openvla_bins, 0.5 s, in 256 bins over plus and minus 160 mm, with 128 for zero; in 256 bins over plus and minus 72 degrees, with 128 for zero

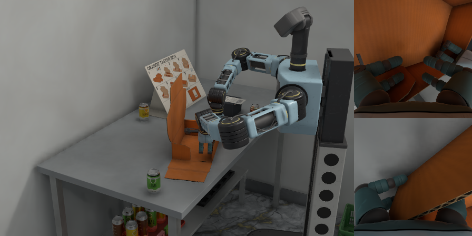R 183 101 2156, 0 92 40, -81 24 -54, 6, tips 19 -16 107, 19 6 107, -19 10 108, -19 -17 108. L 131 116 2003, 9 52 85, 11 -85 51, 34, tips 19 25 110, 19 -25 109, -19 -25 110, -19 25 109. Base. Camera 922, 0 -92 -38

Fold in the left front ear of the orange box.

128 128 128 128 128 128 0 128 128 128 128 128 128 128 128 128 128 128 128 96 142 94 122 128 129 77 128 128 128 128 128 128 128 128 128 128 128 128 128 128 128
